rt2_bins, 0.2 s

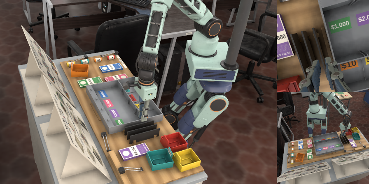R 345 415 105, -1 0 -100, 40 -92 0, 14. Base. Camera 453 1570 1103, -6 -80 -60, -100 2 7

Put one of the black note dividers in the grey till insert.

0 128 128 115 129 126 128 229 128 128 128
